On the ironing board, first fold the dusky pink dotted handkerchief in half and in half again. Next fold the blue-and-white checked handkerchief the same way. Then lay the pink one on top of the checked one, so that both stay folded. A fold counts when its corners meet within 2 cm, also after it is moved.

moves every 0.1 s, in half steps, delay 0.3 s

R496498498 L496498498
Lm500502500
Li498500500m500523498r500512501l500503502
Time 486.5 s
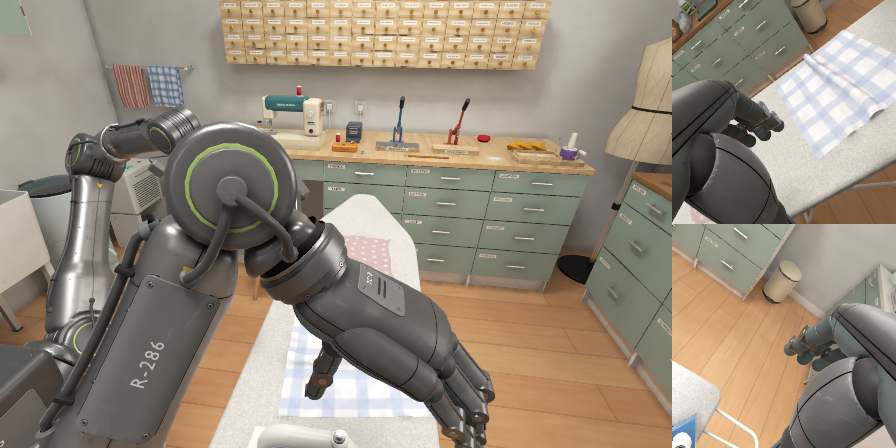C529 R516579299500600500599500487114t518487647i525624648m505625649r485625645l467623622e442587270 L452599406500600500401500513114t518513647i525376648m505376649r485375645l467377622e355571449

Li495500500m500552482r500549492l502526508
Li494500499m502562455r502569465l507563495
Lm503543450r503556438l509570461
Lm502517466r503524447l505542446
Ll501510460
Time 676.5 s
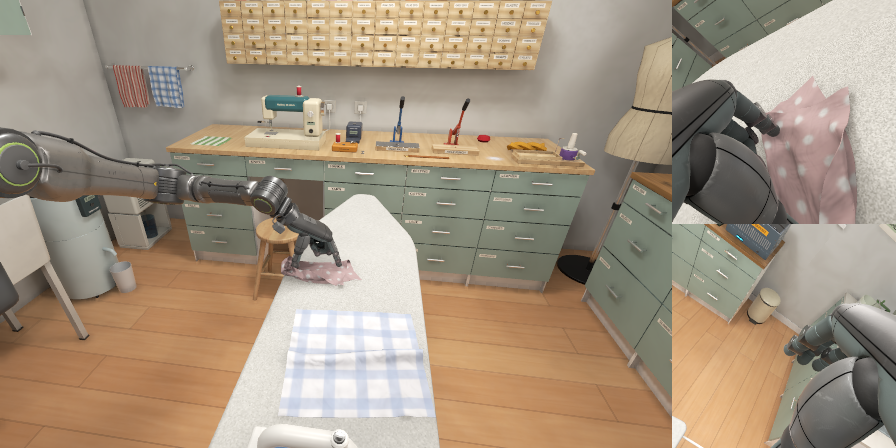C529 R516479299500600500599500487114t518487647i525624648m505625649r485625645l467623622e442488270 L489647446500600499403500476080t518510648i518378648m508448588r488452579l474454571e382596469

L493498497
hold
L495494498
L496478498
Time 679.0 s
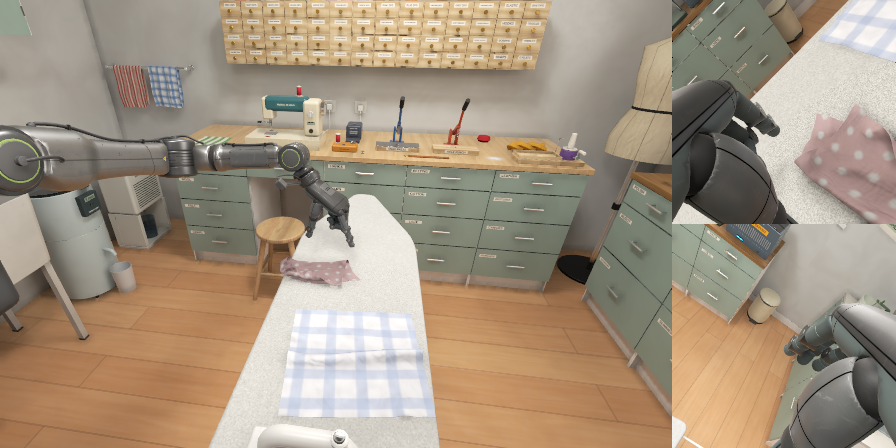C529 R516479299500600500599500487114t518487647i525624648m505625649r485625645l467623622e443488270 L499630457500600500407500538080t518510648i518378648m508448588r488452579l474454571e391578474

L416500513500496500500t500491500i500510500
L401500517t500491500i500510500
L399500516500496500500i500509500
L406500515500496500500t500495499i500510500
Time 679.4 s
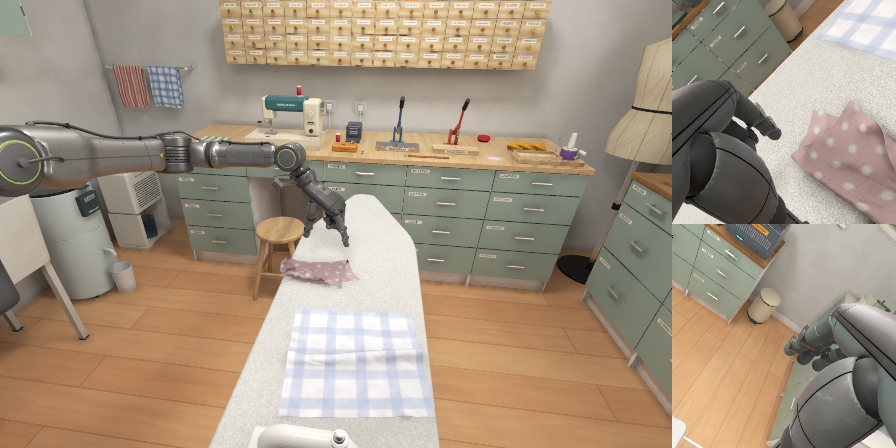C529 R516479299500600500599500487114t518487647i525624648m505625649r485625645l467623622e443488270 L495630457500600500407500537073t518507649i518385650m508448588r488452579l474454571e388576476

L414500512t500493500i500510500
L421500511499496502500t500491500i500510500
L428500510t500490500i500510500
L435500508t500490500i500511500
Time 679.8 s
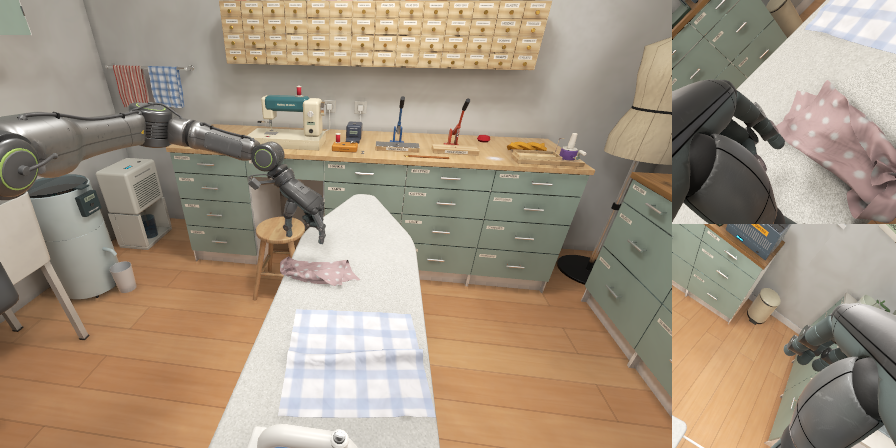C529 R515478299500600500599500487114t518487647i525624648m505625649r485625645l467623622e443488270 L480631460501600500406500535056t518497648i518399649m508448588r488452579l474454571e376558481

L451498507500498500500t500490500i500505500
Lt500490500i500505500
L484496502500498500500t500490500
Lt500498499i500506499r500500499l501500499
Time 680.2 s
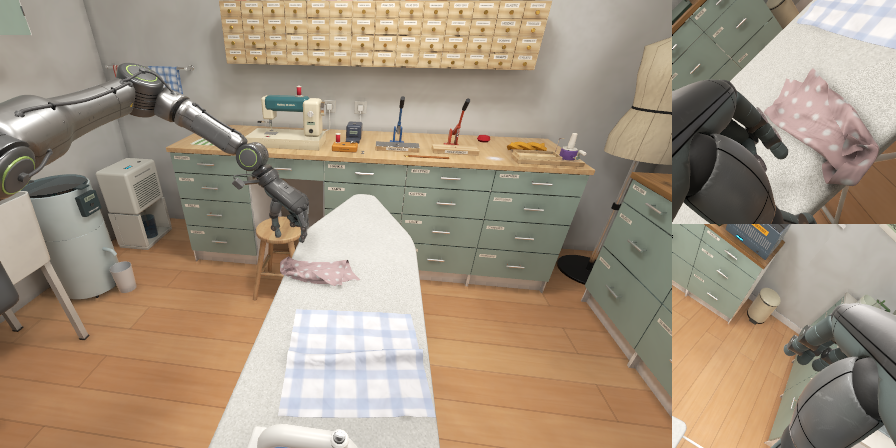C529 R516479299500600500599500487114t518487647i525624648m505625649r485625645l467623622e443487270 L469631461500600500406500534037t518485648i518412649m508448588r488452579l474454571e373536481

Lt500501500i500501500r500499500l501500500
Lt500498500
Lt500496500i500503500
Lt501490498i501509498m500500497r500500497l500499497
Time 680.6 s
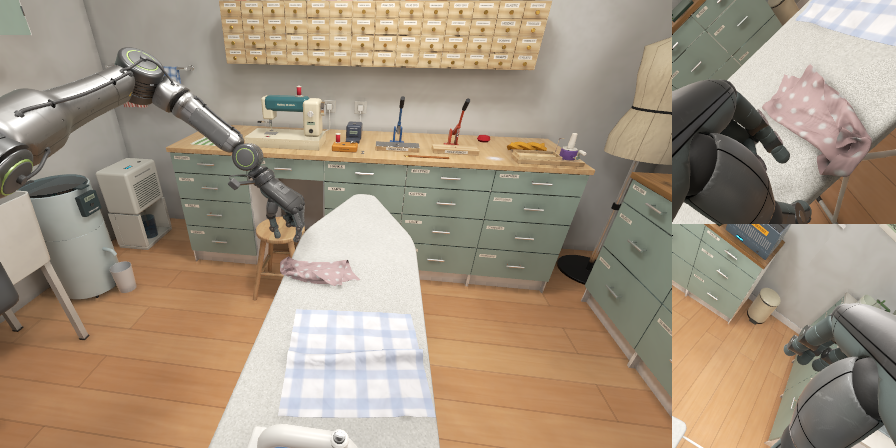C529 R516479299500600500599500487114t518487647i525624648m505625649r485625645l467623622e442488270 L467632462500600500406500533026t518476648i518417649m508448588r488452578l475454571e375527479

L493494497t500498500i500502500m499500500r500501500l500500499
L500494489499496502500t500498500i500502500l500500501
L507496484501492503500t499496501i499504501
L515498480501488503500t500491500i500509500m500500501
